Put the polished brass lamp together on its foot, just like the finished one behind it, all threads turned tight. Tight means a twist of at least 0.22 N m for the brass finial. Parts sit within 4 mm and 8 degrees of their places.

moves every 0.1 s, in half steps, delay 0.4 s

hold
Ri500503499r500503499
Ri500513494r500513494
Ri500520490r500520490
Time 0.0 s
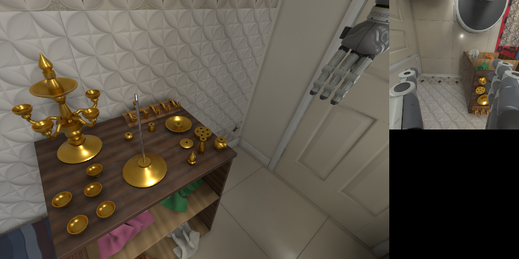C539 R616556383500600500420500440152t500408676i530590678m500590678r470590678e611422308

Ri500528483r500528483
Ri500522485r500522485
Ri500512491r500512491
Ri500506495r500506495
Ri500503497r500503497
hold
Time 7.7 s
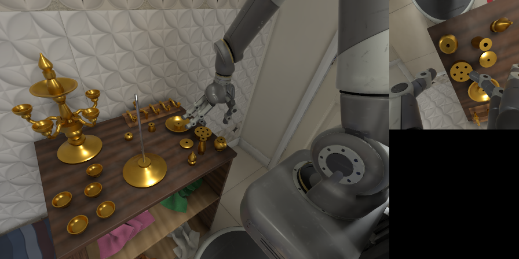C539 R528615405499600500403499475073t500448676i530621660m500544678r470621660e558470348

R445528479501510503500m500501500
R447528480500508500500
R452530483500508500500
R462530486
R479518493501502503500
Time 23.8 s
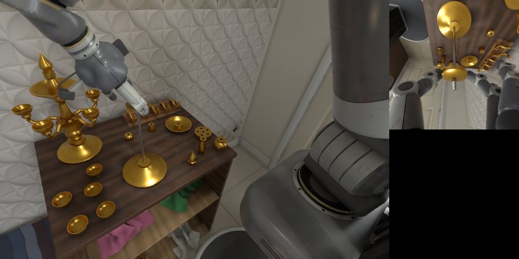C539 R466572358534587535432497574048t500464676i530594676m500535678r470595676e526476296

R501582498e466530495
R500582500
R500582500
R500580500
R501578498
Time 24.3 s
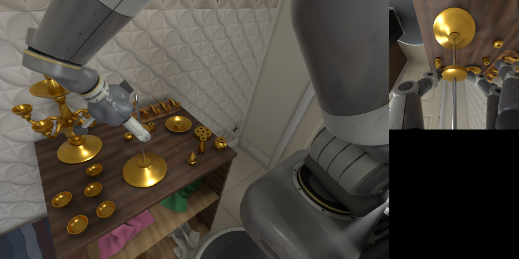C539 R466595358535587535432498574047t500464676i530594676m500535678r470595676e516484295

R501564498
R500548500
R500532500
R500520500
R500508500
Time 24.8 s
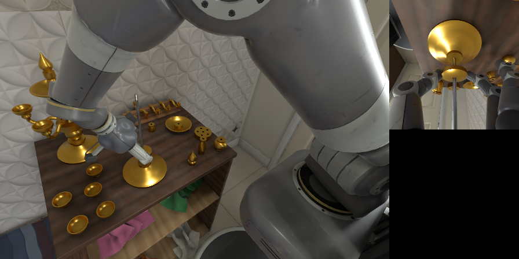C539 R466618358535587535432497574047t500464676i530594676m500535678r470595676e506494295

hold
hold
R500504500t500512497m500481495
Rt500501500m500499500
Rt500498500m500501500
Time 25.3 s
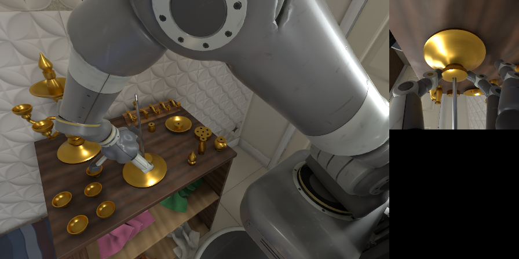C539 R466626358534587535432497573047t500464676i530594676m500535678r470595676e503499295

Rt500497500m500502500
Rt500497500m500503500
Rt500492500i500509496m500507500r500509496
Ri500516491r500516492
Ri500521488m500504500r500517491
Ri500519487m500501500r500516489
Rt500499500i500515490r500515489
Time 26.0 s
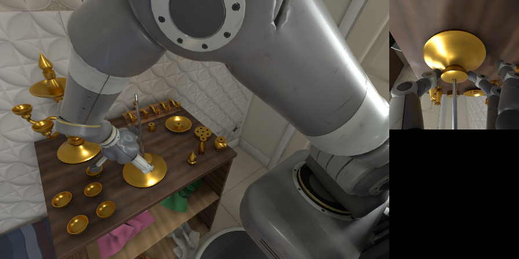C539 R466627358534587535432497573054t500461676i530594676m500538678r470595676e503499295

Ri500509493r500511491
Ri500505496r500507494
hold
hold
R496484495t500499500m500501500
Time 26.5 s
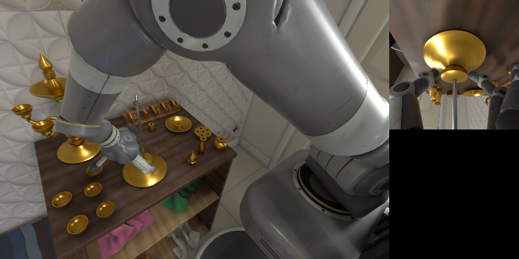C539 R466627358534587535432497573066t500454676i530619661m500543678r470617663e503499295

R487458486500502500500
R481428480500506500500
R483406481500514500500
R493394492498520499500
R507392504498522499500e531466506
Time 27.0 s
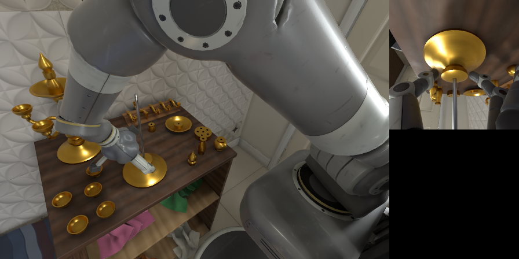C539 R465626358534587535432497573066t500454676i530624657m500543678r470624657e503498295

R523396520501524498500
R541404534501526498500
R555414549499528497500
R566426558499530497500
R576446556499530497500
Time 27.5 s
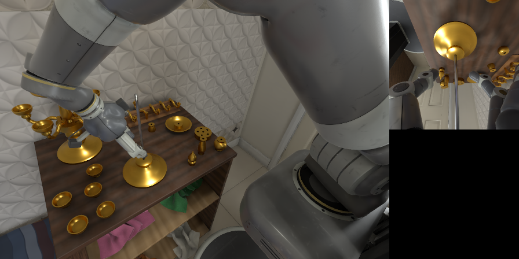C539 R463601355537588530443497582067t500454676i530624657m500544678r470624657e512488295

R588472556499530497500
R593502554499530497500
R593532547501530498500
R589552541501530498500
R585562536501530498500e483512522
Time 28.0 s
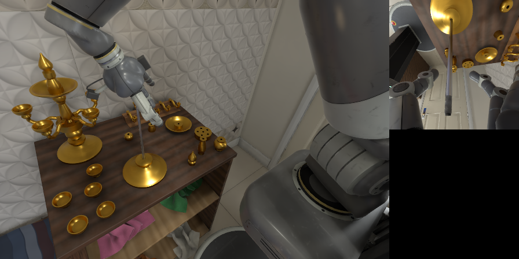C539 R478579367544588519465497594067t500454676i530624657m500544678r470624657e522478302

R582566537500528500500e477516524
R581568536500526500500
R581568536502526501500
R579570535502524501500
R577572534502520501500
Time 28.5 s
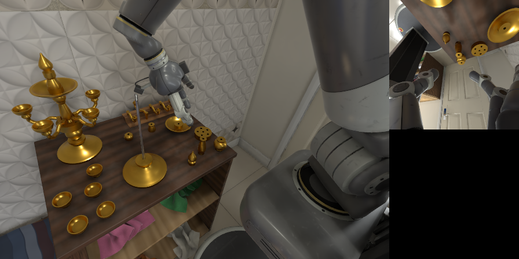C539 R503588379549587505494497600067t500454676i530624657m500544678r470624657e523477309

R578572532502516501500
R567566528502512501500
R548554520
R527536513
R511516504
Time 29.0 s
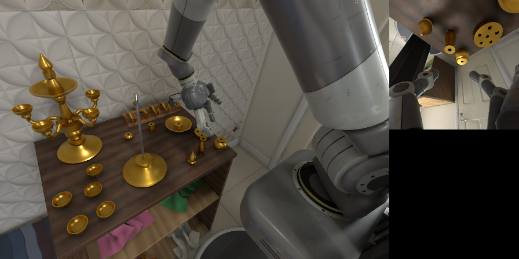C539 R525608388549587494517497598067t500454676i530624657m500544678r470624657e516484321

hold
hold
R500498500
hold
R500502500
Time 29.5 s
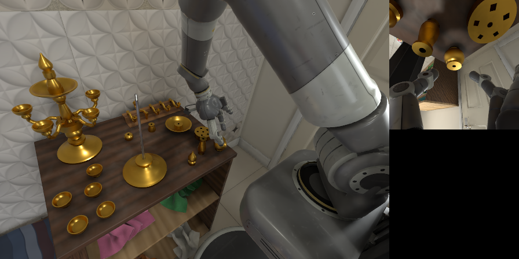C539 R537620393548587491523497597067t500454676i530624657m500544678r470624657e512490330

R500520500
R499538502
R501548503
R502548501
R500538500
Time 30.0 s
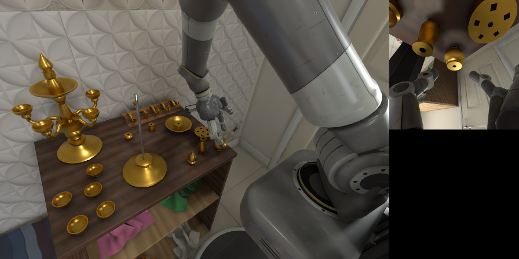C539 R537621393548587492523497597067t500454676i530624657m500544678r470624657e512490329

R500524500
R500512500
hold
hold
Rt500504500m500496500
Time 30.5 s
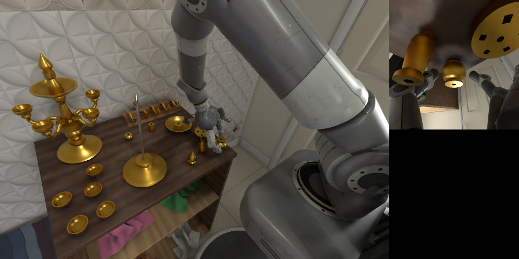C539 R537632393548587492523497597067t500454676i530624657m500544678r470624657e507497334

Rt500505500m500495500
hold
Rt500505500m500495500
Rt500505500m500495500
Rt500505500m500495500
Rt500500501m500495500
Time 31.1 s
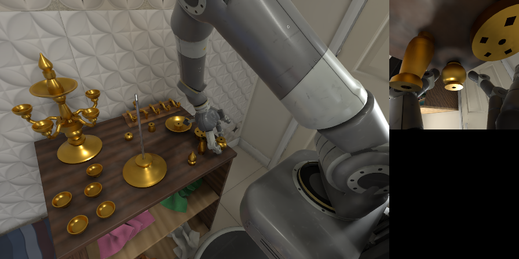C539 R537633393548587492522497597061t500457676i530624657m500541678r470624657e506498334

R500500500t500504499m500494499
Rt500513497i500495504m500481495r500496504
Rt500522494i500493506m500469490r500493506
Rt500524493i500492506m500466488r500493506
Rt500525493i500492506m500465488r500492506
Ri500492506r500492506
Ri500492505r500492506
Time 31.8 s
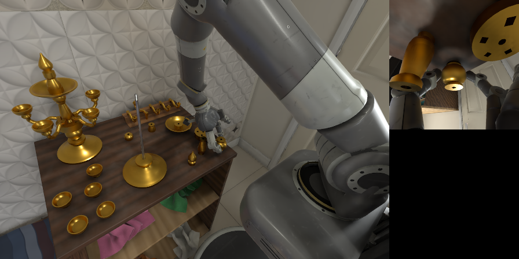C539 R537633393548587492522497597050t500462676i530622659m500535678r470623658e506498334

Ri500492505r500492505
Ri500492505r500492505
Ri500492505r500492505
Ri500492505r500492505
Ri500493504
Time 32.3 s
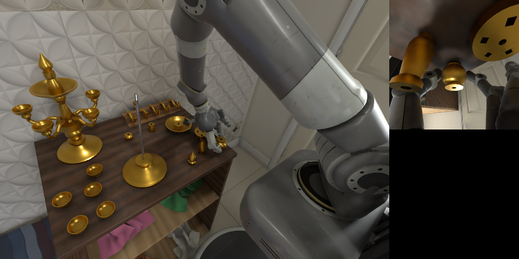C539 R537633393548587492522497597048t500463675i530609668m500534678r470611668e506498334

hold
hold
R497472498
R490442494500496500500
R476418489500492500500e529452452
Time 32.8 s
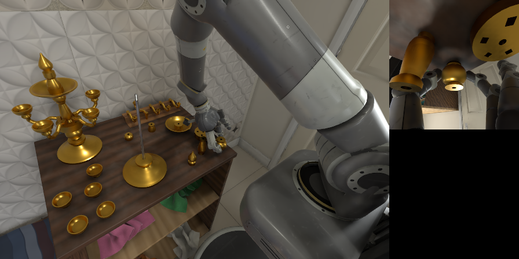C539 R537633393548587492522497597048t500463675i530598675m500534678r470600675e506498334

R464404482500492500500e533450445
R451404477500492500500
R444410473498490499500
R439416470499488497500
R434418470499488497500
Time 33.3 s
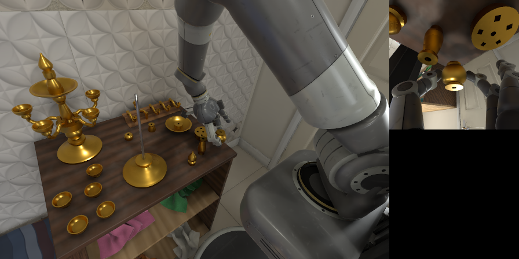C539 R533620392548588494519497598048t500463675i530597676m500534678r470599675e510491328

R432420466499488497500
R432422466498488499500
R432424466498488499500
R432424466498490499500
R432424466498490499500
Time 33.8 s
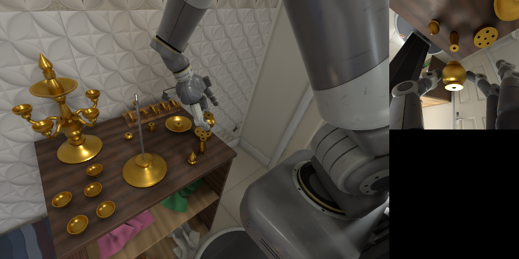C539 R517596384548588499508496600048t500463675i530597676m500534678r470599675e521479314

R432424466499488497500
R430424465499488497500
R430426465500490500500e491506483
R428428464500492500500
R428430464498492499500
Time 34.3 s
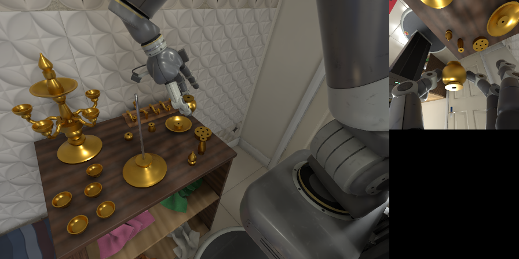C539 R498575375548588504497496600048t500463675i530597676m500534678r470599675e528474308

R425436463
R424448464
R434474470
R452498480
R477506492
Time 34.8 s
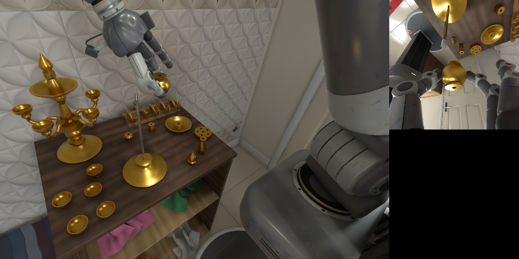C539 R478556365547588509488496599048t500463675i530597676m500534678r470599675e526476304

R494502499500500500500
hold
hold
hold
R503508499
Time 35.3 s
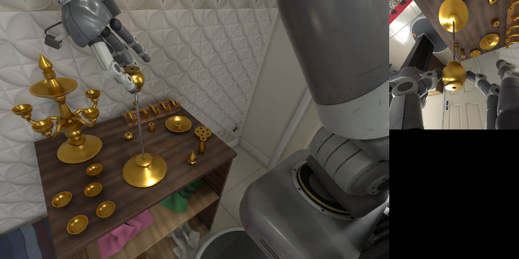C539 R465552359548587509488497599048t500463675i530597676m500534678r470599675e517482304

R503516499
R500518500
R500514500
hold
hold
hold
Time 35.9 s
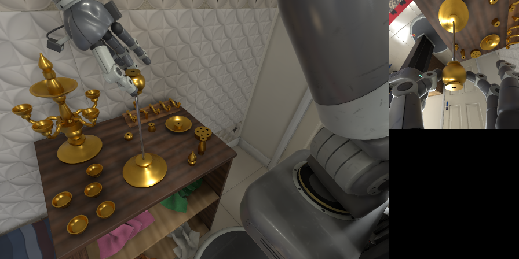C539 R465554359548587509488497599048t500463675i530597676m500534678r470599675e517482303

hold
R500516500
R500538500
R500562500
R500578500e479520488
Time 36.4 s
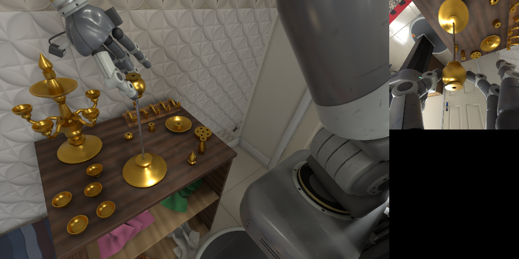C539 R465556359548587509488497599048t500463675i530597676m500534678r470599675e516483303

R500586500
R500586500
R502586501
R500586500
R500586500
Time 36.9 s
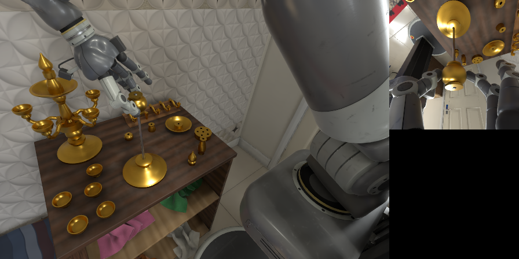C539 R465571359548587508488497599048t500463675i530597676m500534678r470599675e513486302

R500586500
R500586500
R500582500
R500570500e476536494
R500554500e482530492
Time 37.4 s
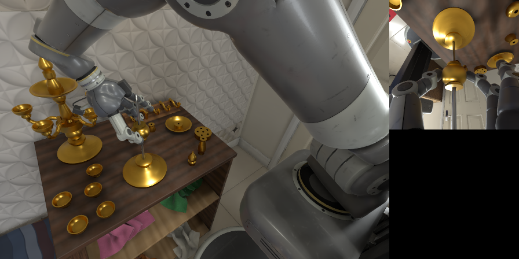C539 R465596359549587508488497599048t500463675i530597676m500534678r470599675e506494301

R501536498e488518498
R500522500
hold
R500502500
hold
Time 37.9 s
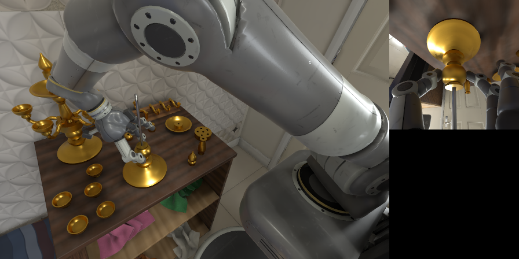C539 R465616359549587509488497599048t500463675i530597676m500534678r470599675e498504301

hold
R502504501t500512497m500482495
Rt500499500m500499500
Rt500498500m500501500
Rt500497500m500502500
Rt500497500m500503500
Rt500493500i500508496m500508500r500507496
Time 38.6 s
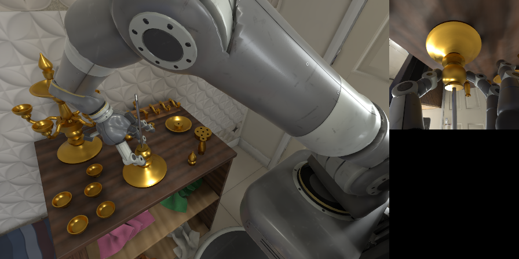C539 R465618359548587509488497599048t500463675i530597676m500534678r470599675e497505301

Ri500516491m500507500r500514491
Rt500496500i500520487r500515491
Ri500516488r500514490
Ri500512490r500513490
Ri500508493
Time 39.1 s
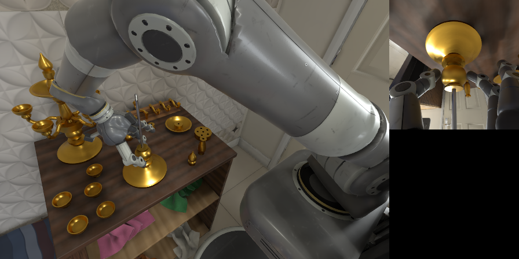C539 R465618359548587509488497599060t500457676i530601674m500540678r470602673e497505301

Ri500505496r500506495
hold
Ri500501499r500501498
R493486501501500503500t500491500m500509500
R478462502500500509500t500488500m500512500r500502498
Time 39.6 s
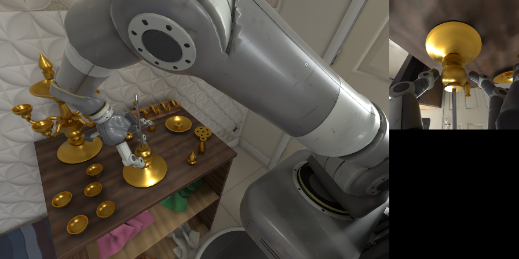C539 R465618359548587509488497599065t500455675i530622659m500543678r470623659e497505301

R466442515496498519500r500503497
R458436543494498527500r500503497
R467452571495500534500r500505496
R489480594494500536500r500503497
R518502604494500536500
R542512601496500537500r500505496
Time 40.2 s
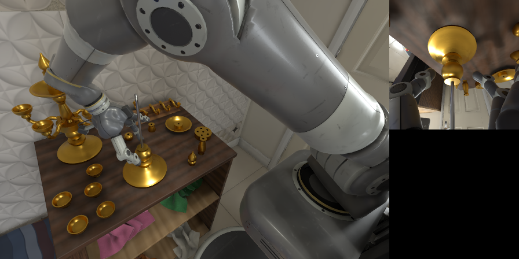C539 R461611361541591508488496599084t500446676i530624657m500553678r470621660e500500302

R562518590496500532500r500505496
R579520576496500523500
R589524566499500513500e535478545
R592526556
R595526546
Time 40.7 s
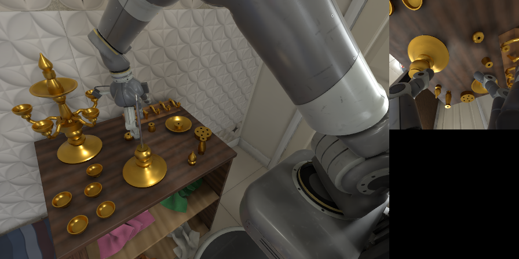C539 R460607385511599503488498599088t500443675i530624657m500555678r470620661e510489318

R599530539500500500500
R601532536
R600532531
R600534526
R598538525
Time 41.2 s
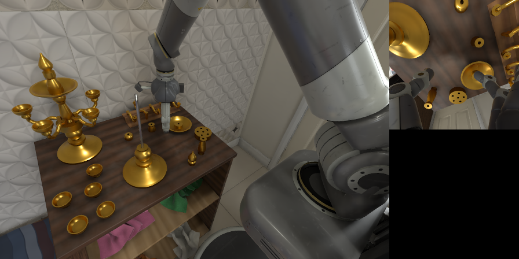C539 R483613402500600502488498599088t500443675i530624657m500555678r470625657e519483331

R587536521
R567532515
R542522507
R517510503
hold
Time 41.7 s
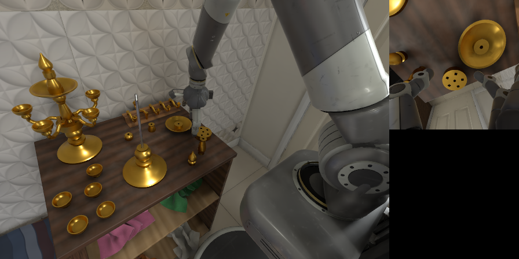C539 R511623410500600502488498599088t500443675i530624657m500555678r470625657e527482342

hold
hold
R500522500
R501542503e481524522
R501542503
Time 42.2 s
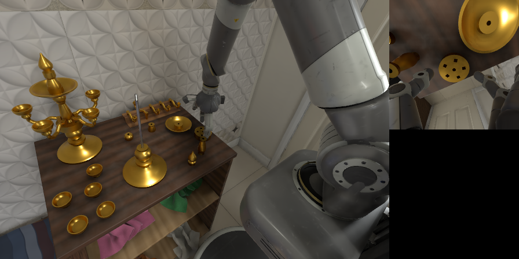C539 R521628412500600502488498599088t500443675i530624657m500555678r470625657e530483348

R500528500
R501514498
hold
hold
Rt500505500m500495500
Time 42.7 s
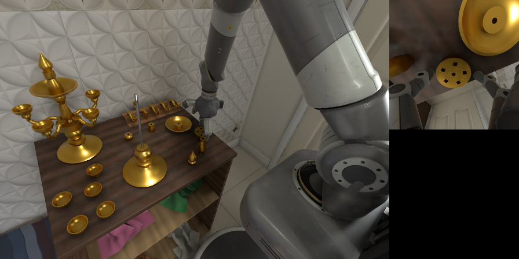C539 R521634413500600502488498599088t500443675i530624657m500555678r470625657e527487351

hold
Rt500505500m500495500
Rt500505500m500495500
Rt500505500m500495500
Rt500505500m500495500
Rt500500501m500499500
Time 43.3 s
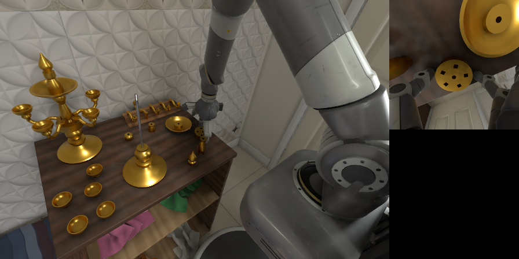C539 R521636412500600502488498599083t500446675i530624657m500552678r470625657e526488352

Rt500509500i500497503m500487499r500498502
Rt500518498i500494505m500473495r500494505
Rt500525495i500493506m500463491r500493506
Ri500492506r500493506
Rt500526495i500492506m500462490r500492506
Ri500492506r500492506
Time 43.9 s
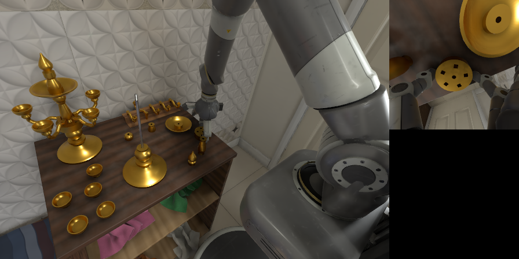C539 R521636412500600502488498599073t500450676i530623658m500546678r470624658e526488352

Ri500492505r500492506
Ri500492505r500492505
Ri500492505r500494504
Ri500492505r500497502
Ri500492504r500497502
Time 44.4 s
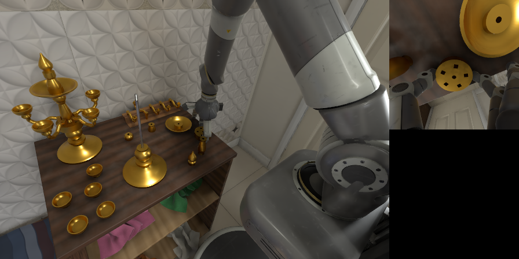C539 R521636412500600502488498599071t500452676i530611667m500546678r470612667e526488352

Rr500498501
hold
Ri500497501
R500496500i500497501r500498501
R498472499
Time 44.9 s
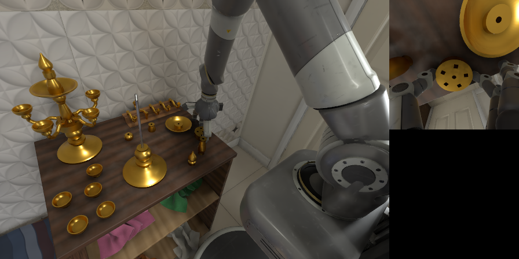C539 R521636412500600502488498599071t500452676i530599675m500546678r470605672e526488352

R495440497
R490412490r500498501
R481398480
R472396473
R466400467r500498501
R459406459
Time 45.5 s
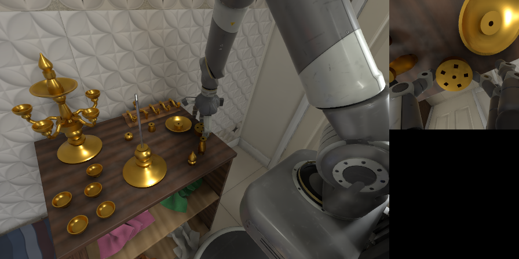C539 R520628412500600502488498599070t500452676i530595676m500546678r470602673e528484349

R455410454
R449414448
R445420446
R443424445
R443424443
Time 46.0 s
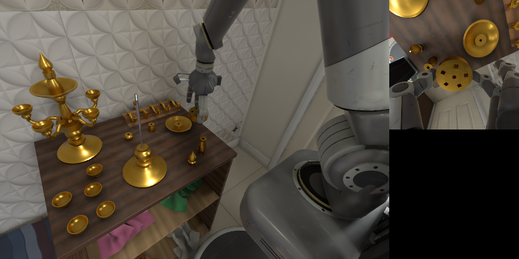C539 R511602403499600503488497599070t500452676i530594676m500546678r470600675e538471331

R443424443
R443424443
R442424445e517494478
R443422445
R444422444499500497500
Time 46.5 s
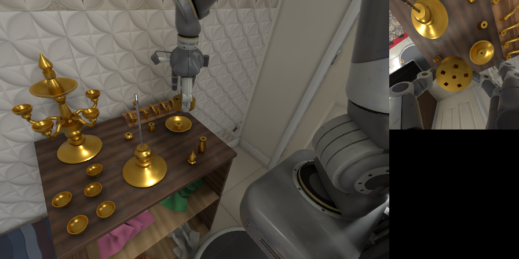C539 R496581388500600503488497599070t500452676i530594676m500546678r470600675e549465318

R444424444499502497500
R436438439
R432456437
R442482447
R460500464
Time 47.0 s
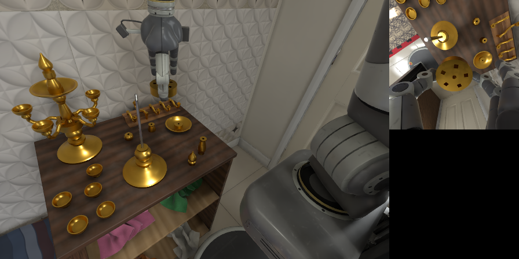C539 R481560373501600503489497599070t500452676i530594676m500546678r470600675e555462313

R479506484
R493500496499502502500
hold
hold
hold
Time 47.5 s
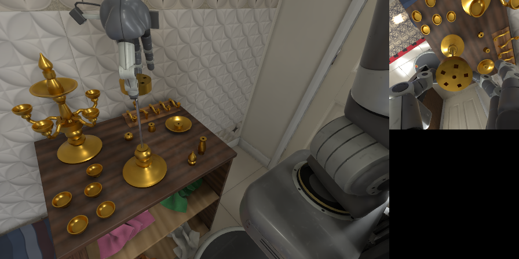C539 R467554360501600503489498599070t500452676i530594676m500546678r470600675e550464310

hold
R503508499
R503516499503498499500
R501518498
R501512498
R502506501
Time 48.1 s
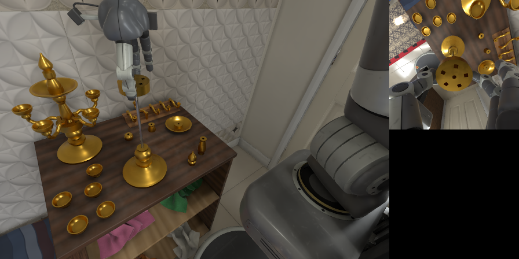C539 R466554359501600502490498599070t500452676i530594676m500546678r470600675e549464310

hold
hold
hold
R501506498t500523496m500465492r500499500
R500516500499500497500t500521496m500468492
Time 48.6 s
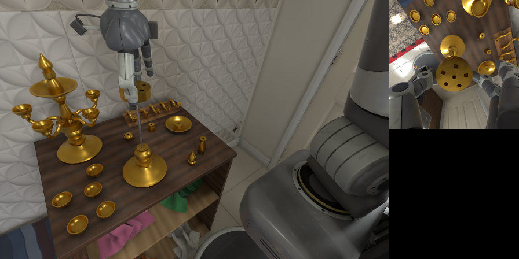C539 R467559359501600503489497599070t500452676i530594676m500546678r470600675e548464309

R498518499501500489500t500520496m500469493r500498500
R496518500504500481500t500519497m500471494r500497501
R497520498504502477500r500496501
R497528498503502474500t500518497m500472494
R496534500502500471500e425540486
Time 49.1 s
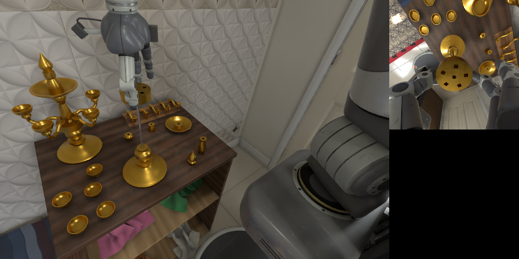C539 R467561359502600503489497599071t500452676i530594676m500546678r470598675e547465309

R496522500502500471500t500517497m500473494
R496520500504500472500
R496524500503502474500m500473495
R496524500503500474500
R496528500503500474500
